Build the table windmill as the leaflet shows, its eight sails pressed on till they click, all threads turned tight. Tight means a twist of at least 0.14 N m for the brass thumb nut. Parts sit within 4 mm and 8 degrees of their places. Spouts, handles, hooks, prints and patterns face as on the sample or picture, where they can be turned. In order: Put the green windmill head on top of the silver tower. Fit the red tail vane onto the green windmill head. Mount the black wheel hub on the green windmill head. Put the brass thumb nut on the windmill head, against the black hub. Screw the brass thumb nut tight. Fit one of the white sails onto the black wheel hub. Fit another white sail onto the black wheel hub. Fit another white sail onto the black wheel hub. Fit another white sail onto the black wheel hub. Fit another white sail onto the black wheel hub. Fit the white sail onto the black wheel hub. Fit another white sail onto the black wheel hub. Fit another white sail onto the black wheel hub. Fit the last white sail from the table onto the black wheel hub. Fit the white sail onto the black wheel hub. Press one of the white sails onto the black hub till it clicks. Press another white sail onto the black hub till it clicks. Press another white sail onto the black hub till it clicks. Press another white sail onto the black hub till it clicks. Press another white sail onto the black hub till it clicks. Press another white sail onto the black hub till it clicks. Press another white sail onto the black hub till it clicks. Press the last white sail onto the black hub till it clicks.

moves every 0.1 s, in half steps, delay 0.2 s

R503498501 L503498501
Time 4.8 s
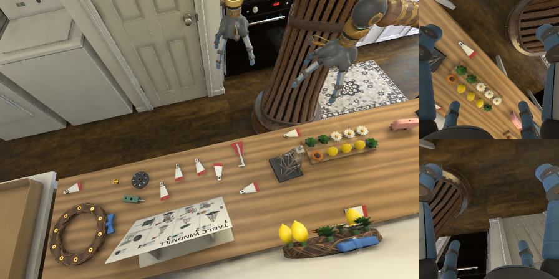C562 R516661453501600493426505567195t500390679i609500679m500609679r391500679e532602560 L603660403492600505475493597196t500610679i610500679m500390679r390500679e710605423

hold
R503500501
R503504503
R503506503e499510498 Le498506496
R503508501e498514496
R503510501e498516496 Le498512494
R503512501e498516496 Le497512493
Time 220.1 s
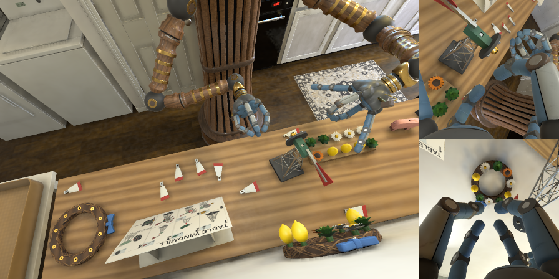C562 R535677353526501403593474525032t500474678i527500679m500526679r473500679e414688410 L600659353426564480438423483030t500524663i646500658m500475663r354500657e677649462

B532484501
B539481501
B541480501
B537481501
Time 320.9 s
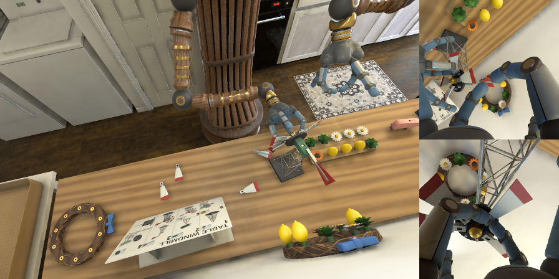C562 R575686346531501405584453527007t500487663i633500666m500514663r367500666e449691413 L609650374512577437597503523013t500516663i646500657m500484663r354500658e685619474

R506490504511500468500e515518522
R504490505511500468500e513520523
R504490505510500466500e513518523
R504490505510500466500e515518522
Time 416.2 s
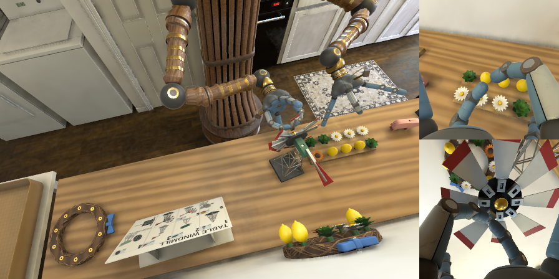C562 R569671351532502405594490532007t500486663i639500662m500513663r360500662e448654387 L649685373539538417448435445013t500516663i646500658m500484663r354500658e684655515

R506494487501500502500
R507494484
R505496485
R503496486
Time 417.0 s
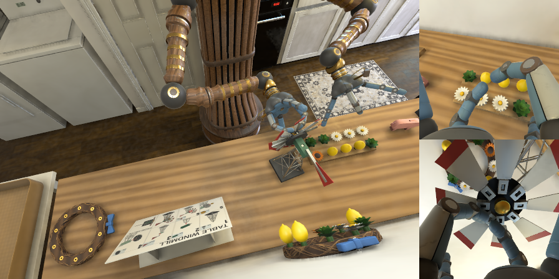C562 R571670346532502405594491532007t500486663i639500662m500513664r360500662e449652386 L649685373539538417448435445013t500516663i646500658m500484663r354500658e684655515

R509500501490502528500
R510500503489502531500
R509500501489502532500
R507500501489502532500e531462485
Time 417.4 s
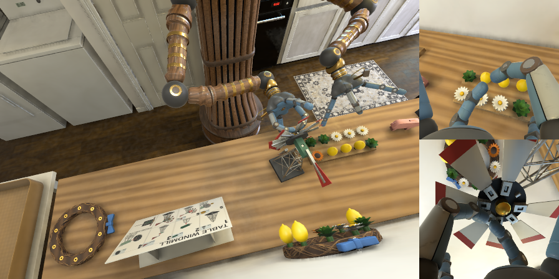C562 R572670347531502405595507532007t500487663i639500662m500513664r360500662e452648384 L649685373539538417448435445013t500516663i646500658m500484663r354500658e684655515

R508502503489500531500
R507502501492500523500
R503502501495500515500
R500500500
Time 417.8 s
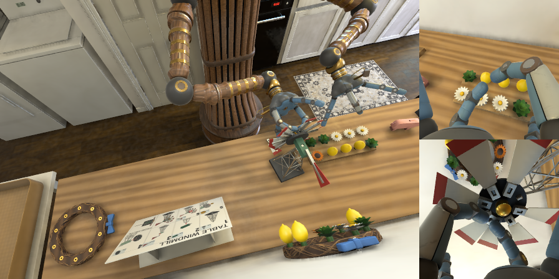C562 R574670347530501405590531529007t500487663i639500662m500513664r360500662e459641381 L649685373539538417448435445013t500516663i646500658m500484663r354500658e684655515

hold
hold
R496500506
R494500513
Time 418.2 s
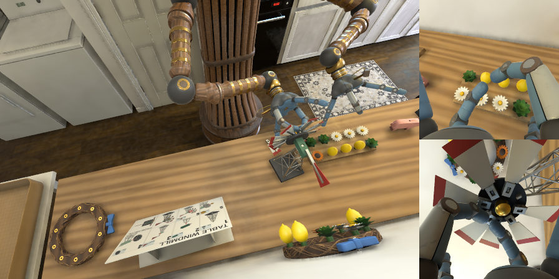C562 R575671348530501405588538528007t500487663i639500662m500513664r360500662e460639381 L649685373539538417448435445013t500516663i646500658m500484663r354500658e684655515

R494498517
R493496520
hold
R497498503500502500500
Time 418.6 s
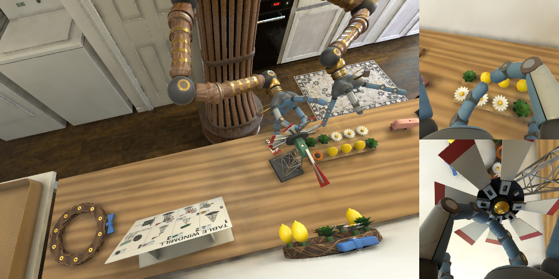C562 R575671349530501405588538529007t500487663i639500662m500513664r360500662e460640381 L649685373539539417448435445013t500516663i646500658m500484663r354500658e684655515

hold
hold
hold
R496496502500498496500
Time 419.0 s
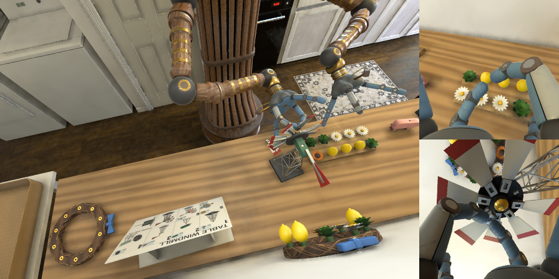C562 R574671351530501405588538528007t500487663i639500662m500513664r360500662e461640381 L649685373539538417448435445013t500516663i646500658m500484663r354500658e684655515

R496496500501494491500
R492496497501490487500
R491496495503488481500
R495494493503490481500
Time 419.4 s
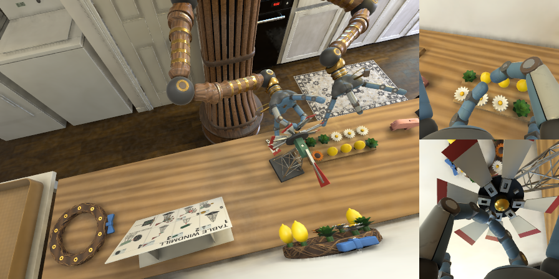C562 R574670350532501405589534531007t500487663i639500662m500513664r360500662e459640381 L649685373539538417448435445013t500516663i646500658m500484663r354500658e684655515

R498496490501492487500e481498501
R501498487
R501498487
R501498493499500503500
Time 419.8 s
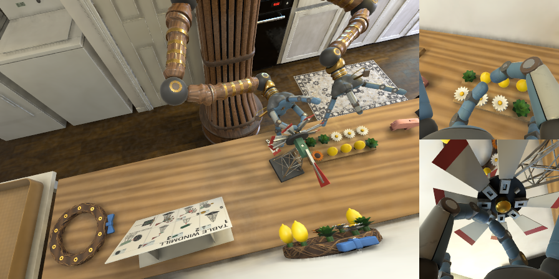C562 R574670348538498408590523537007t500487663i639500662m500513664r360500662e452641382 L649685373539538417448435445013t500516663i646500658m500484663r354500658e684655515

R499498498497500508500
R503498501495500515500
R505498502495500519500
R503500503496500517500
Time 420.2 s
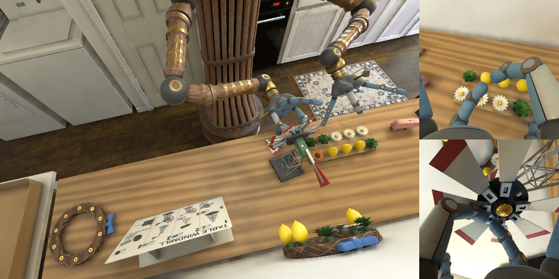C562 R575670347539498408589527537007t500487663i639500662m500513664r360500662e453640381 L649685373539538417448435445013t500516663i646500658m500484663r354500658e684655515

R501498502498500512500
R499498503499500507500
hold
R498498501
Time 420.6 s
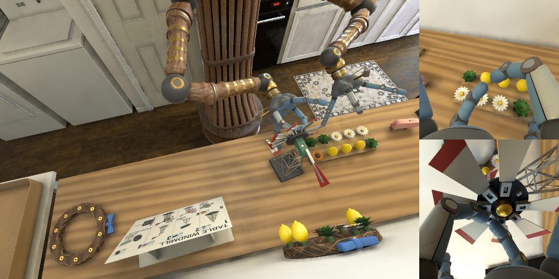C562 R576670347539500408585538536007t500487663i639500662m500513664r360500662e455636380 L649685373539538417448435445013t500516663i646500658m500484663r354500658e684655515

hold
hold
R498498501
hold
R497498499
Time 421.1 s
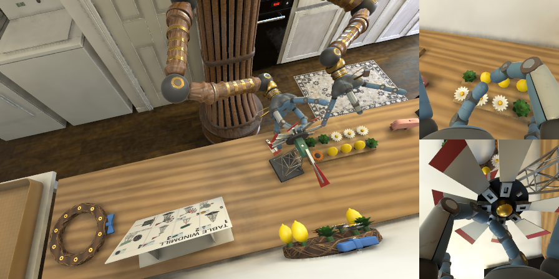C562 R576670347539500408585539536007t500487663i639500662m500513664r360500662e455636380 L649685373539538417448435445013t500516663i646500658m500484663r354500658e684655515

hold
R498498501
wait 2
R499498503500500504500
R501500502497500510500e511484495
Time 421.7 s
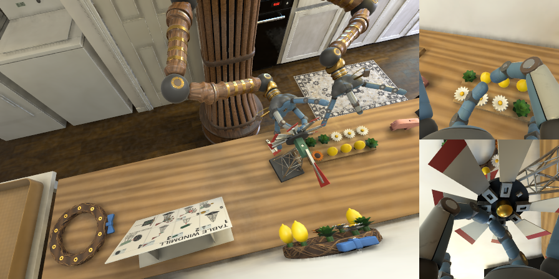C562 R576670346539500408585539536007t500487663i639500662m500513664r360500662e455636380 L649685373539538417448435445013t500516663i646500658m500484663r354500658e684655515

R503500503493498520500
R506502504492498529500
R508502503492500533500
R506504504490500534500
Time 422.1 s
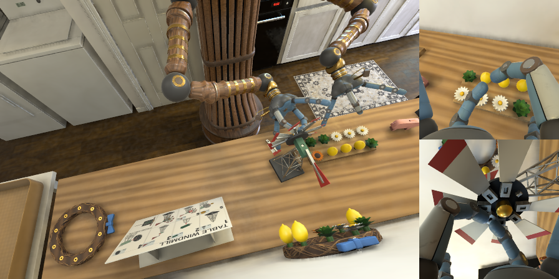C562 R576670347539501408581547535007t500487663i639500662m500513664r360500662e457632379 L649685373539538417448435445013t500516663i646500658m500484663r354500658e684655515

R506504504491498536500e530460494
R505504502491498536500
R506506504491498536500
R503506503493500535500e536462498
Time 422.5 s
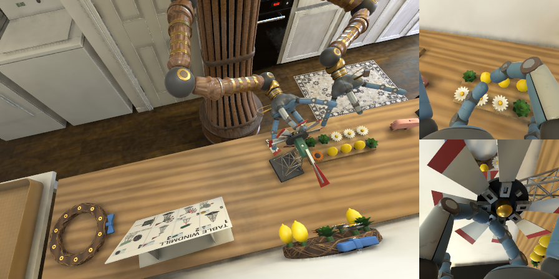C562 R578672347539505408566569531007t500487663i639500662m500513664r360500662e463624378 L649685373539538417448435445013t500516663i646500658m500484663r354500658e684655515

R503506503493500535500
R503508503490498534500
R503508503490498534500
R501508502491500536500
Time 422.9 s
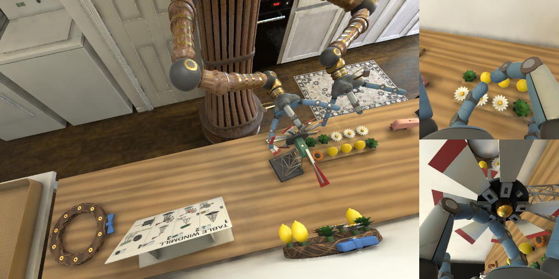C562 R580674348538509408544586527007t500487663i639500662m500513664r360500662e470615377 L649685373539538417448435445013t500516663i646500658m500484663r354500658e684655515

R501508502491500536500
R501508502493500535500e536466505
R499510503493498535500
R499510503491498536500
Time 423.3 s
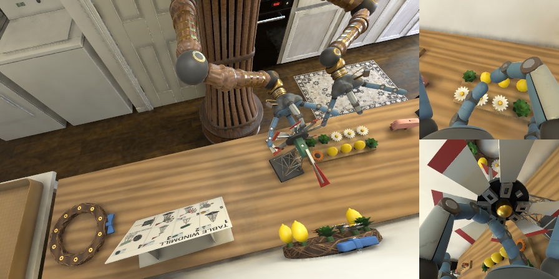C562 R580676348536512407518596519007t500487663i639500662m500514664r360500662e476609378 L649685373539538417448435445013t500516663i646500658m500484663r354500658e684655515

R499510503492500533500
R498506501493500531500
R498504501495500524500
R496502502497500514500
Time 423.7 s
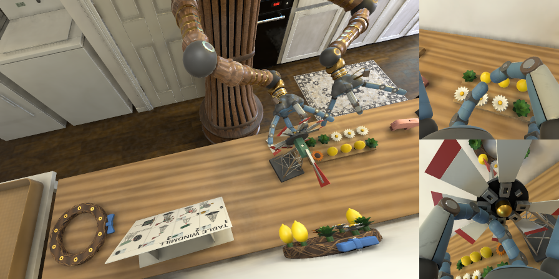C562 R581679348533515407491599513007t500487663i639500662m500514664r360500662e484603379 L649685373539538417448435445013t500516663i646500658m500484663r354500658e683654515

hold
hold
hold
R498500501498500505500
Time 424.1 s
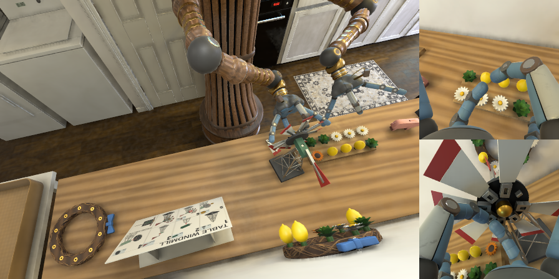C562 R580680348531516406479597510007t500487663i639500662m500514664r360500662e487600380 L649685373539538417448435445013t500516663i646500658m500484663r354500658e683654515

R498502501496500512500
R496504502496500521500
R494506502492500529500
R494508500492500533500e515502505
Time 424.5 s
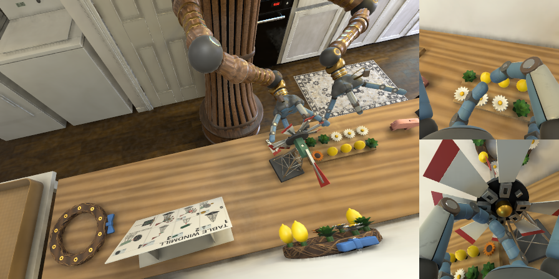C562 R580680348531516406475596508007t500487663i639500662m500514664r360500662e488600380 L649685373539538417448435445013t500516663i646500658m500484663r354500658e683654515

R494510500491500536500e512510504
R494508500491500536500
R494506500491502536500
R494506500491502536500e519508503
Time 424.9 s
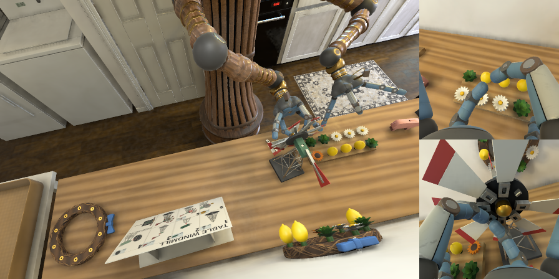C562 R579682348527518405452587503007t500487663i639500662m500514664r360500662e492599381 L649685373539539417448435445013t500516663i646500658m500484663r354500658e684655515

R491506499492500538500e506514500
R488508498492500538500
R488508498491500536500
R491504499491500536500e512510504
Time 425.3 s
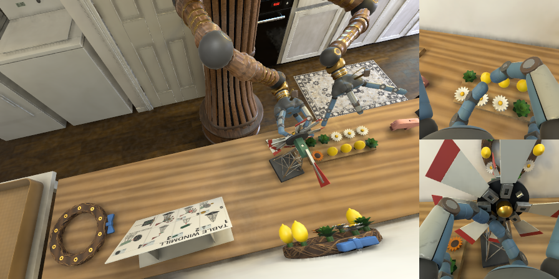C562 R578684347521518404429570497007t500487663i639500662m500514664r360500662e496599382 L649685373539538416448435445013t500516663i646500658m500484663r354500658e683654515

R489504500491500536500e504516500
R487504499491500536500
R488502498491500536500
R488502498491502536500e523500508
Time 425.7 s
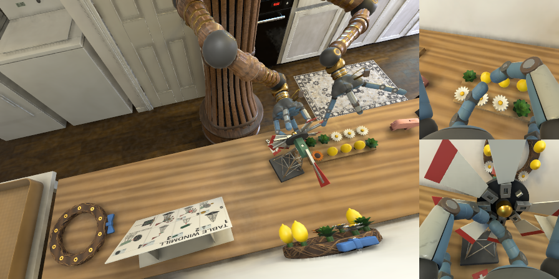C562 R576686347517516403412547493007t500487663i639500662m500514664r360500662e499599383 L649685373539539417448435445013t500516663i646500658m500484663r354500658e684655515

R488500498491502536500e510514503
R487500499492502533500e507512501
R487500499493500531500
R491498499495500524500
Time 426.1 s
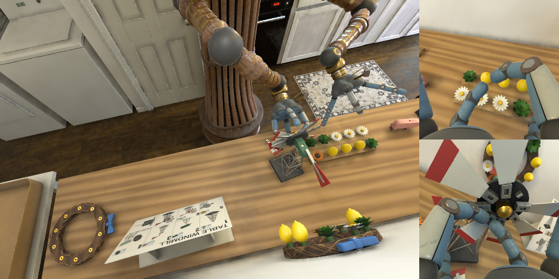C562 R574686346512513402402520490007t500487663i639500662m500514664r360500662e503599385 L649685373539538417448435445013t500516663i646500658m500484663r354500658e684655515

R494498500495500515500
hold
hold
R498498501500500500500
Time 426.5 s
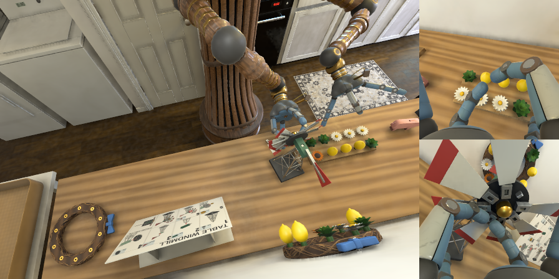C562 R572686346510511401401501490007t500487663i639500662m500514664r360500662e506598386 L649685373539538417448435445013t500516663i646500658m500484663r354500658e684655515

R498498501498500501500
R497500499496498500500e494516496
R495500498493496499500e489524494
R495502498492494497500e489526494
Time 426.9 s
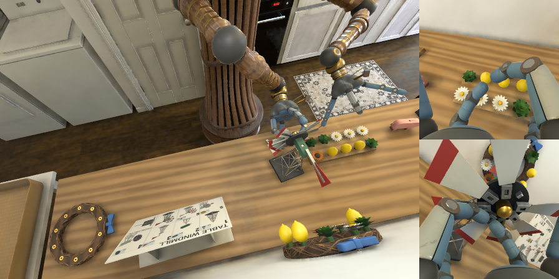C562 R572686346510510401401499490007t500487663i639500662m500514664r360500662e506598386 L649685373539538417448435445013t500516663i646500658m500484663r354500658e684655515

R497500497493496499500t500503498i502500498r502500502e491522495
R497500499496498500500
Ri501500499
Rr499500500
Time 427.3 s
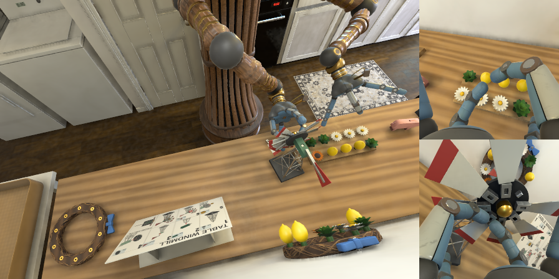C562 R572687345514505401401500486007t500487663i639500662m500514664r361500663e504602385 L649685373539538417448435445013t500516663i646500658m500484663r354500658e684655515

hold
R496498500t500502499m500496497
Rt500501500m500499500
Rt500499500m500501500r502500501
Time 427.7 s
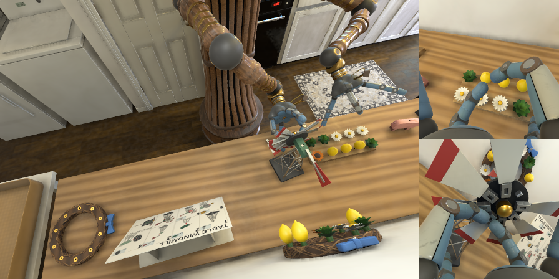C562 R572687345514504401401500486007t500487663i640500661m500514664r360500663e504603385 L649685373539538417448435445013t500516663i646500658m500484663r354500658e684655515

Rt500498500m500502500
Rt500497500m500503499
Rt500497501m500503500
Rt500497501
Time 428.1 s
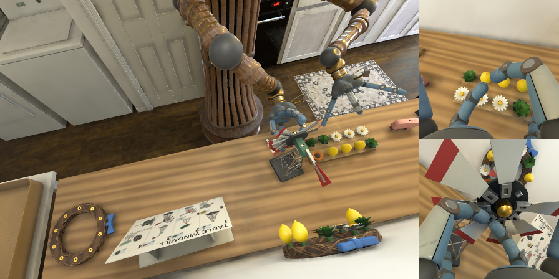C562 R572687345514504401401500486008t500487662i640500661m500514664r362500665e504603385 L649685373539538417448435445013t500516663i646500658m500484663r354500658e684655515

Rt500497501
Rt500497501
hold
R499500503
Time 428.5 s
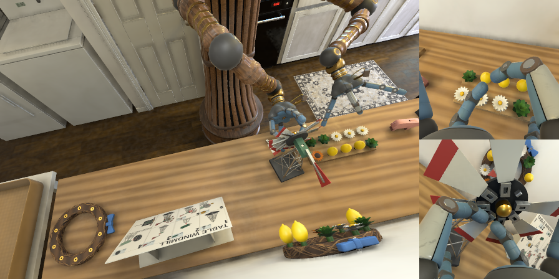C562 R572687345514504401401500486012t500484662i640500661m500517664r362500664e503603385 L649685373539538417448435445013t500516663i646500658m500484663r354500658e684655515

R496500506t500498502e492516497
R495498509500498500500t500498502e482520492
R495498509500494500500t500500501i501500500e479512491
R494498507499488498500t500502500i502500499r497500498e475506491
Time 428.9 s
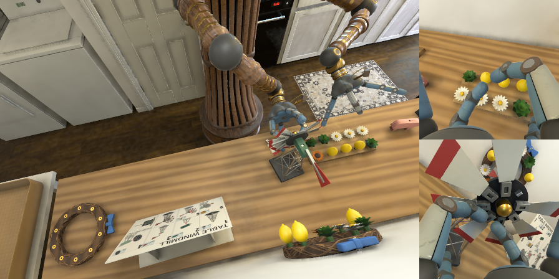C562 R572687346514504401401500486014t500483663i640500661m500517664r362500664e503604384 L649685373539538417448435445013t500516663i646500658m500484663r354500658e684655515

R493500505499484498500t500502499i502500499m500500499r495500496e468506489
R495498504500484500500i502500499r494500495e468500489
R496496502500488500500i503500498r495500496e470498490
R497500503500490500500i502500499
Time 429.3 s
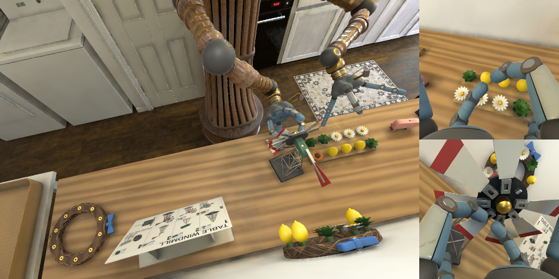C562 R571687347521504402402500479013t500483663i642500660m500517664r360500662e497605382 L649685373539539417448435445013t500516663i646500658m500484663r354500658e684655515

Ri502500499
Rm500499500
hold
Rr500500499
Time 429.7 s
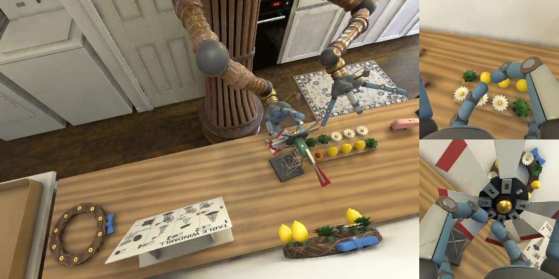C562 R571687347528505404404500472013t500484663i646500658m500517663r354500658e493605381 L649685373539538417448435445013t500516663i646500658m500484663r354500658e683654515

Rt500505500m500495500
R496498502
Rt500505500m500495500
Rt500505500m500495500
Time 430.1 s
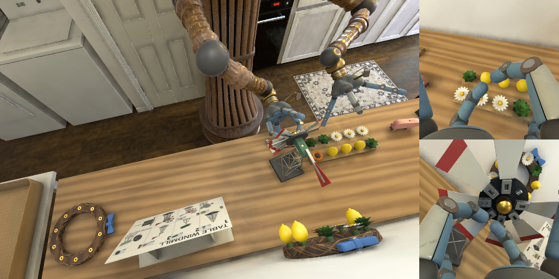C562 R572687347528504404404500472008t500486663i646500658m500514663r358500661e493605381 L649685373539538417448435445013t500516663i646500658m500484663r354500658e683654515

Rt500505500m500495500
Rt500500499m500499499
Rt500502498i498500502m500495497r496500496
Ri495500504r499500499
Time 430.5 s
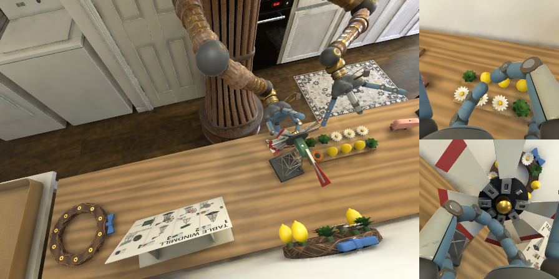C562 R571687347528504404404500472000t500491663i646500658m500509663r360500662e493605381 L649685373539538417448435445013t500516663i646500658m500484663r354500658e683654515

Rt500504498i495500505m500494496r500501500
Rt500502499i493500505m500497498r502500501
R498498501t500502499i493500506e490512497
R499498498i493500505e485514495
R498498496i494500504e481520495
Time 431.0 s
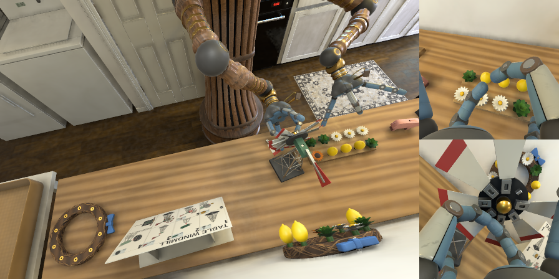C562 R572687347528504404404500472000t500492662i639500663m500508662r365500666e493605381 L649685373539538417448435445013t500516663i646500658m500484663r354500658e683654515

R498496494499500498500i501500499m500498498e483520496
R498500496e483520494
R500496496t500501499e483514496
R499500498t500503498m500495497e486518497
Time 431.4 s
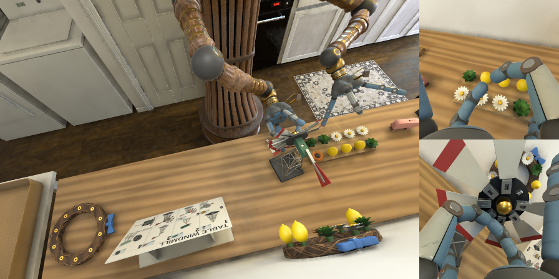C562 R572687346528504404404501472000t500492662i631500670m500508663r368500669e489608380 L649685373539539417448435445013t500516663i646500658m500484663r354500658e684655515

Rt500505496i501500499m500492494r497500497e493512499
R498498501i498500501r499500499
Ri497500502r500501500
Rr499500500
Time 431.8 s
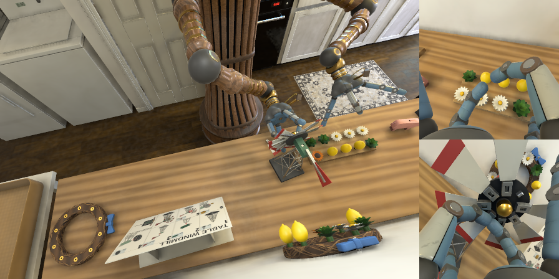C562 R572687345528504404404501472000t500493662i633500669m500508662r369500670e486611379 L649685373539538417448435445013t500516663i646500658m500484663r354500658e684655515

Ri501500499
R493498509t500502498i505500496m500495496r496500497
R491500521t500495500i510500493m500503499r491500493e486518497
R485502536505502496500t500489501i519500486m500510501r485500489e470536495
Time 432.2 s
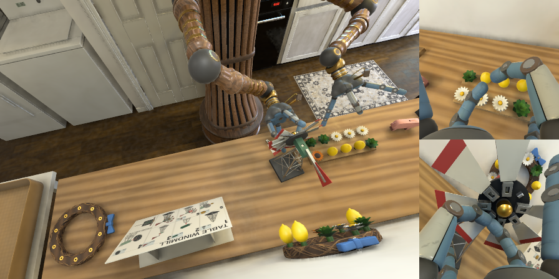C562 R572687345528504404404501472000t500493662i626500673m500507662r371500671e486611379 L649685373539538417448435445013t500516663i646500658m500484663r354500658e684655515

R478504548511504491500t500489501i515500488m500512501r489500491e471538497
R476506547519506484500i509500493r491500492e466532496
R478504537526508479500i505500496
R480506530527510476500
